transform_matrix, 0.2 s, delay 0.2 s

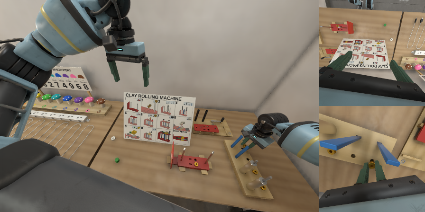R 575 -338 62, 1 1 -100, 75 66 1, 18. L 440 235 435, 0 0 -100, 0 100 0, 110. Base. Camera 135 26 617, 72 24 -65, 31 -95 0
right matrix: -0.663 0.748 0.008 0.575 0.749 0.663 0.008 -0.338 0.000 0.011 -1.000 0.062; gripper: 0.018
left matrix: -1.000 0.000 -0.001 0.440 0.000 1.000 -0.002 0.235 0.001 -0.002 -1.000 0.435; gripper: 0.110
base: 0.000 0.000 0.000

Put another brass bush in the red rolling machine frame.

right matrix: -0.718 0.696 0.004 0.574 0.696 0.718 0.005 -0.321 0.001 0.006 -1.000 0.157; gripper: 0.009
